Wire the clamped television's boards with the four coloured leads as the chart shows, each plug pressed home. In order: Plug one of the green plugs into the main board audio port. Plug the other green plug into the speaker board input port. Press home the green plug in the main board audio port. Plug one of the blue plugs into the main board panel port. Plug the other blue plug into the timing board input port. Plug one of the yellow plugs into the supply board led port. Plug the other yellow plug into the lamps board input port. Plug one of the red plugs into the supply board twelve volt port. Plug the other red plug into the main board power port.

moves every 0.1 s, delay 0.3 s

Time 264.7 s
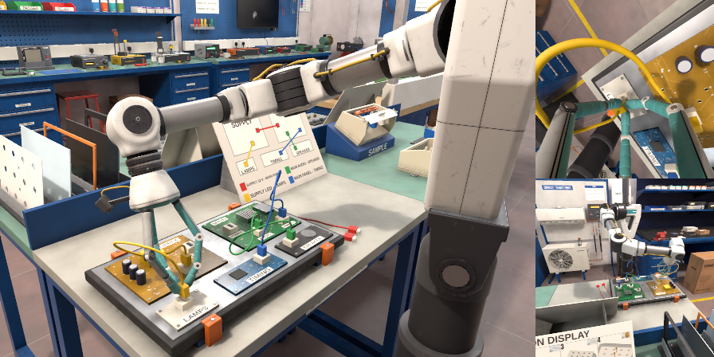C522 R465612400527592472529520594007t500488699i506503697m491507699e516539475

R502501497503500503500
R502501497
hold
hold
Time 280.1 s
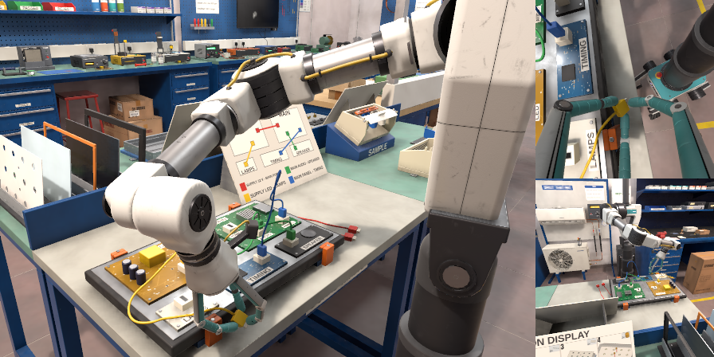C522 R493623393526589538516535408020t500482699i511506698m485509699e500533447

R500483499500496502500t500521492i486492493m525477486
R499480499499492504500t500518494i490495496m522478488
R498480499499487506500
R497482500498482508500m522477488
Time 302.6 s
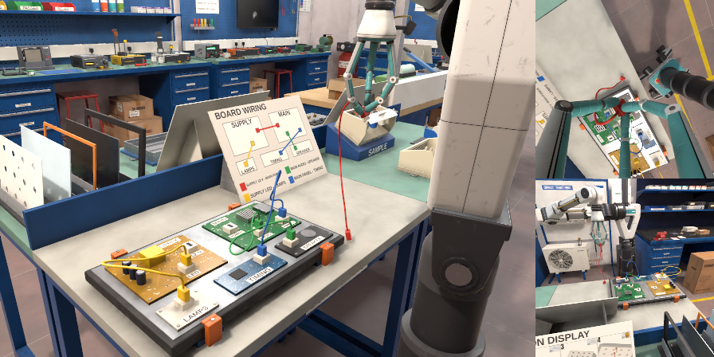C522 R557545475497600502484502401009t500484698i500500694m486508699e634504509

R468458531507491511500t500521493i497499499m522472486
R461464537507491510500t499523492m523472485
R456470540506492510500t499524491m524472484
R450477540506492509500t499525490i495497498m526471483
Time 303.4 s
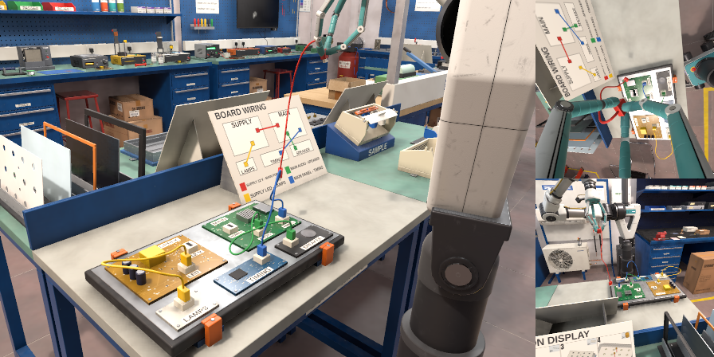C522 R531518498470594514505516401009t500484698i501501694m487509699e623497513

R434501508504493509500t499529488i488493495e474490507
R432502499504493509500e471489507
R430503490504493510500e467488506
R429504482504493510500e462490506
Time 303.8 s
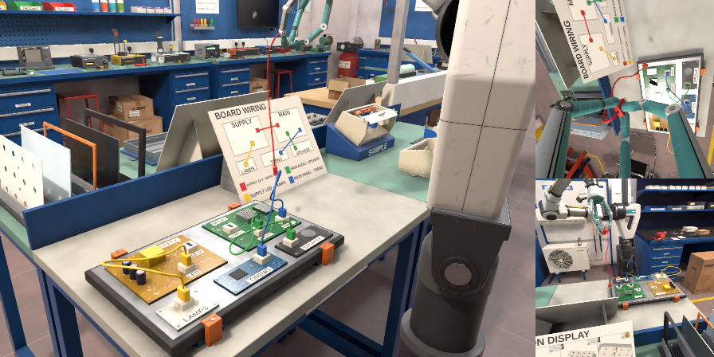C522 R513518504461591515511520403009t500484698i500500694m487508699e616494516

R428505474503492510500t499530488i490494495m532465477e458491505
R427507468503492510500e454492504
R426507465502492510500
R425508463502492510500
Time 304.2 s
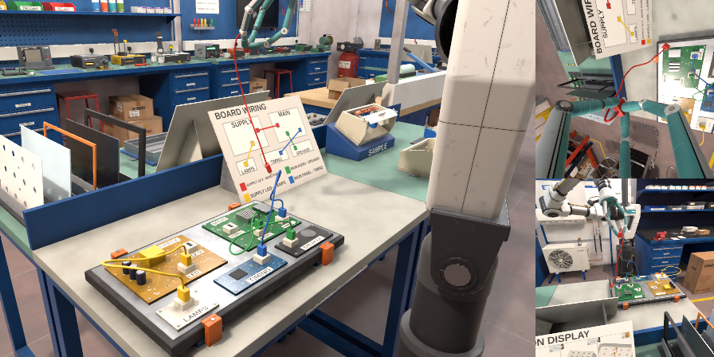C522 R489518502451586515516526405009t500484698i500500695m487508699e603489518

R425508463502492510500t499530488i491495496
R424508464502492510500
R424507464502493510500e445499492
R426510466501493509500e447502490
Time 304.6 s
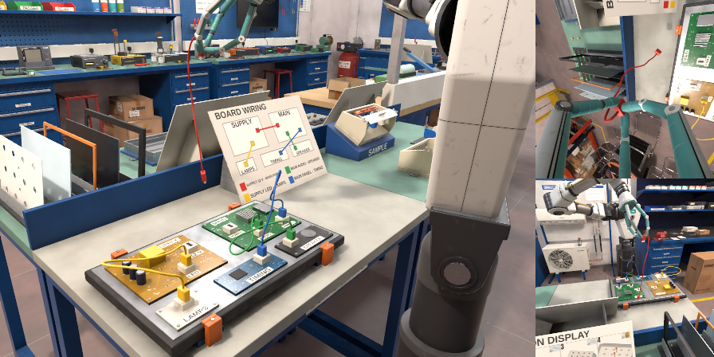C522 R464521491442580512522530407009t500484698i500500694m486508699e586486518

R429513468501493509500e450503488
R435519471501493508500e454510488
R441525473501494508500t499530488i492495497e458515488
R450531476500494507500e466519490
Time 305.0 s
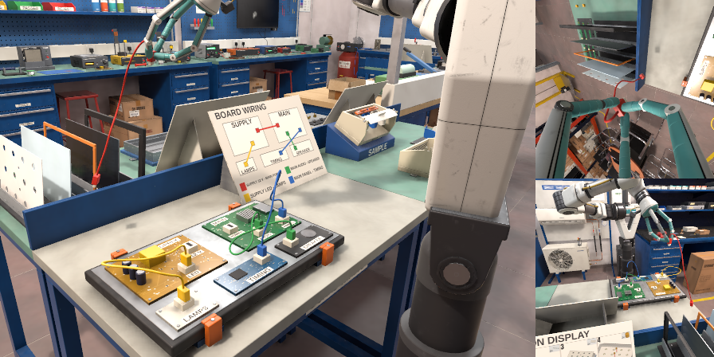C522 R439524479434574508526533410009t500484698i500500694m486508699e566485516

R458536478500494506500
R470540481500493505500
R481544482500492503500
R495548483499490501500t499523491i500499500m525472484
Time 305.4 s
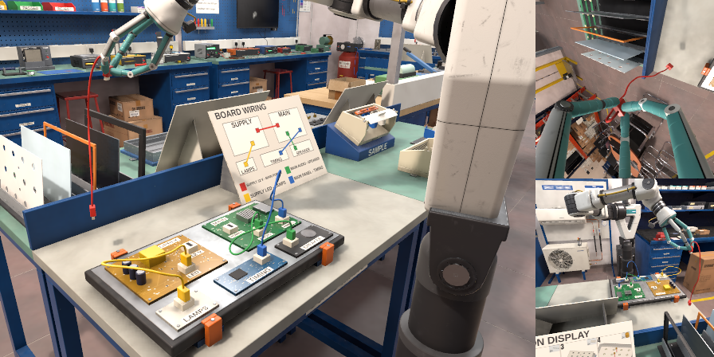C522 R417533470427569503531536412009t500484698i501500695m487508699e548490510

R506551483499489499500t499521492i502499501m524474485
R519554484499486497500t499522492m525473485
R529556485499484495500t499525490m527472483e521527510
R539556485499482494500t499524491i499499500
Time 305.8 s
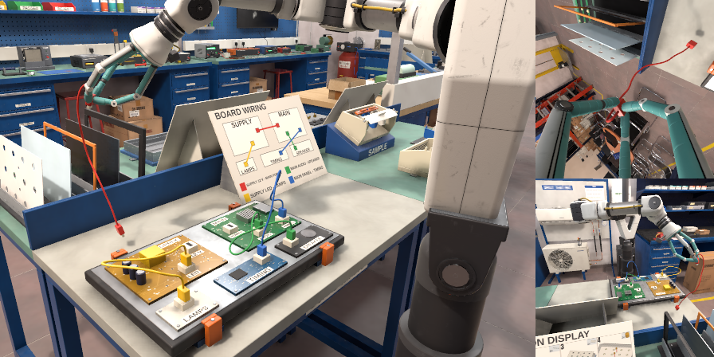C522 R413547464426567496538536415009t500484698i501501695m487509699e545496509

R545555484499480493500t499524491
R551552482499478492500
R554550481500476491500
R554548481501476491500
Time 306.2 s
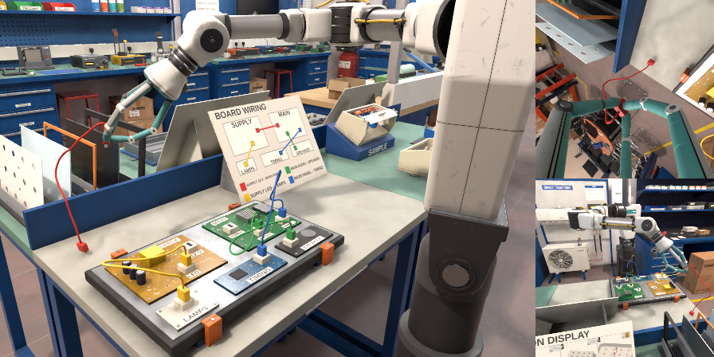C522 R423565459432571483554533423010t500484698i503501696m488510699e550505512

R552547481502477491500
R547545482502479492500
R542542484502481492500t499524491i497499499
R536538486502483494500t499523491
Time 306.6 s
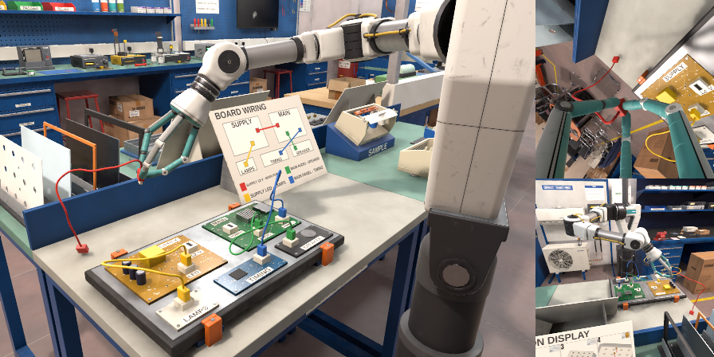C522 R441583453446577467575527440010t500484698i503501696m488510699e559513515

R531534488502485494500t499523491m526470483e505512499
R526529490502488496500t499523491e504509499
R520525492501491496500t499523491
R515521494501494497500t499523491i497500499
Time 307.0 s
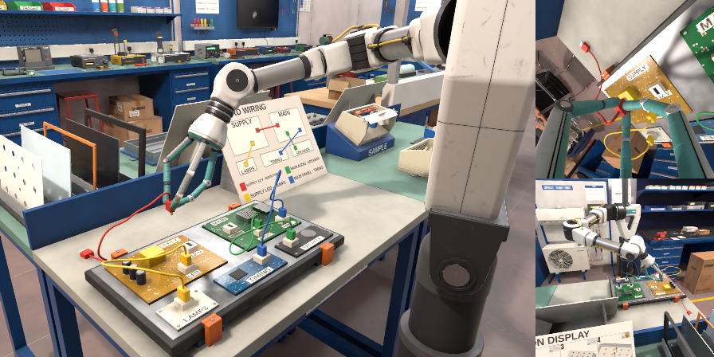C522 R457598448462582458589521460010t500484698i503501696m488510699e563520515

R509517496501496498500t499523491
R505512497t499523491m525470483
R502508498t499523492
hold
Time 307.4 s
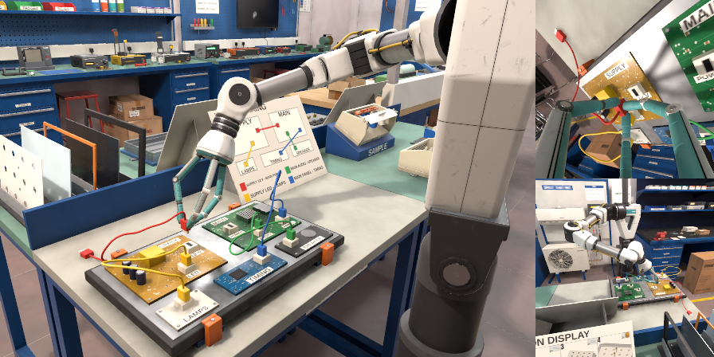C522 R462606446468584456593518467010t500484698i503501696m488510699e563522514

hold
hold
hold
hold
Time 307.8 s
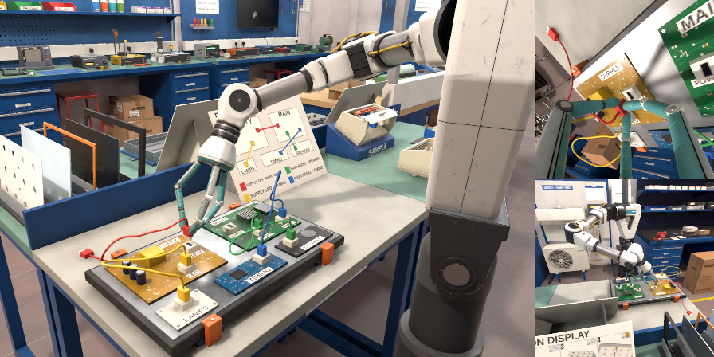C522 R463609446469585457593518469010t500484698i503502696m488510699e563523514

hold
R502503498500499502500
R502507499500498503500
R503508499
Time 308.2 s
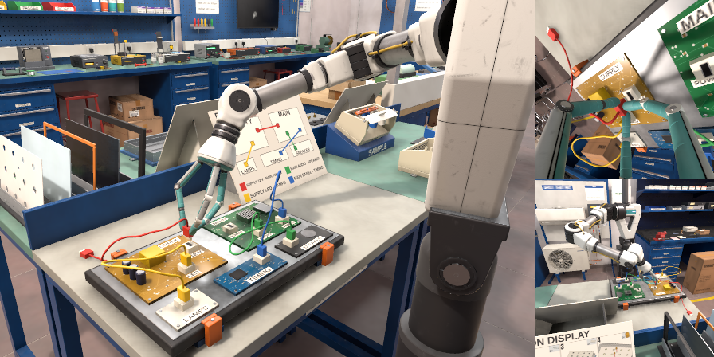C522 R463609446469585457593518469010t500484698i503502696m488510699e563524514

R501506499
R500504499500500501500
R500505498t499523492i496500499
R501505498t499523492
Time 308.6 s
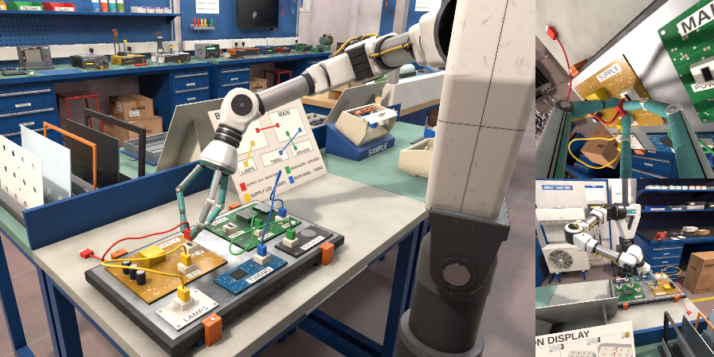C522 R463611446468584456593520470010t500484698i503502696m488510699e564525514

R501505498t499522492m525470484
Rt499524491i495499498m527469482
Rt499527490i491497497m530467480
Rt499530488i488495495m533466478
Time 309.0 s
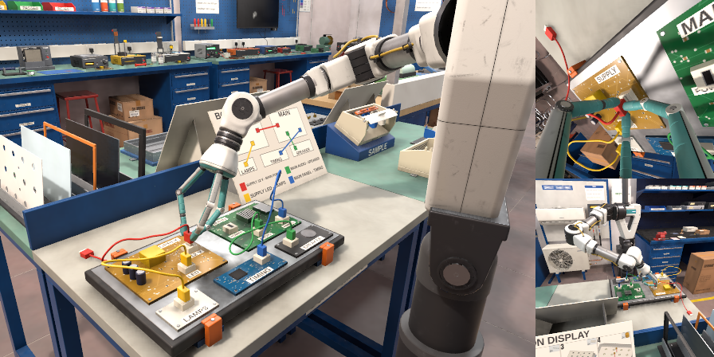C522 R463613446467583456593521470010t500484698i503502695m487510699e564526514

Rt499529488i487494494m532466478
Rt499528489
Rt499528489m532465478
R500502498
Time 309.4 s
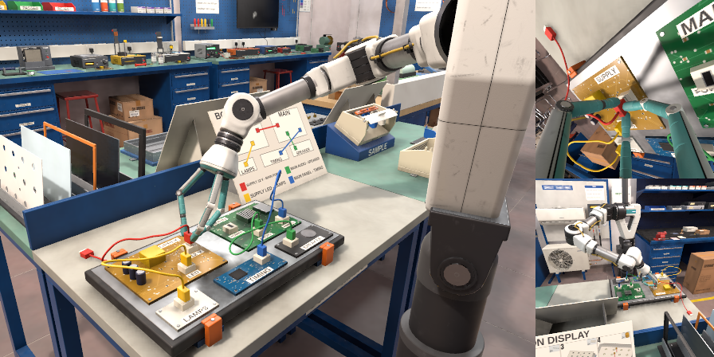C522 R463613446467583456593521470009t500485698i502502695m488510699e564526514

R500504498t499528489i488495495
R500505498501500499500
R500506498
R500508498t499528489i489496496m532465477
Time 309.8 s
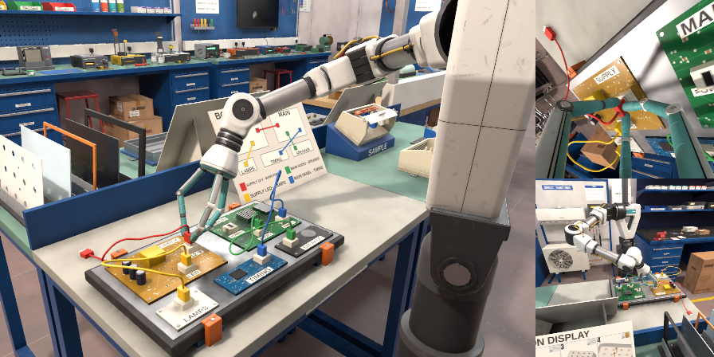C522 R463613446467583456593521470009t500485698i502501695m487509699e564526514

R500509498501500499500
R500509498
R500510498t499528489i491496497m532465477
R501511497t499528489
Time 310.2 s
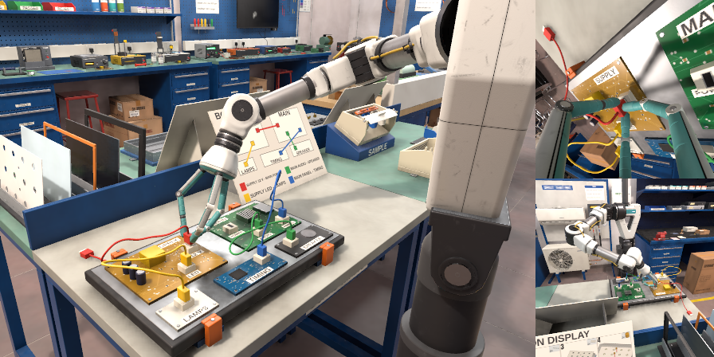C522 R463613446467584456593521470009t500484698i501501694m487509699e564526514

R501510497t500529489i479487488m538478481
R500507497501500499500
hold
Rm532472481
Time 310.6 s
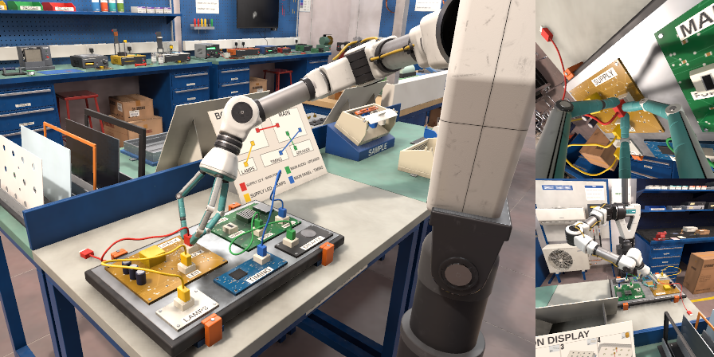C522 R463615446467584456593521470009t500484698i501501694m486509699e563527513

hold
R500504496501500499500t500521492i486490493m525479487
R499501496504499496500t500507498i495497498m509492497
R498498495507499492500t500499500i501500500m500501500
R497496494511499489500t500499500i501501500m499501500
